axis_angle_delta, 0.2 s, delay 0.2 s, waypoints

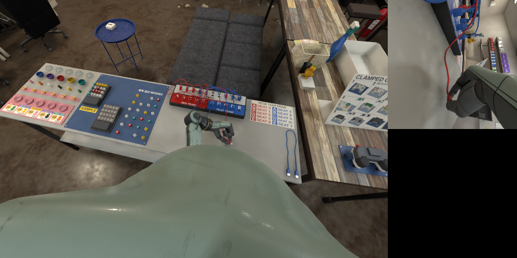R 485 -96 32, -44 -60 -67, 78 -63 5, 0, tips 18 42 148, 23 69 150, 8 53 77, -13 50 68. Base. Camera 93 15 847, 45 11 -88, 23 -97 0

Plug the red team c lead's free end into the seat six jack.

position: 2.9 2.1 4.4; rotation: 0.42 -0.70 -0.58 21.0; thumb: 0.2 1.2 -0.3; index: 0.0 -1.3 -0.4; middle: 0.0 0.1 -0.2; ring: 0.0 0.2 -0.1
base: 0.0 0.0 0.0
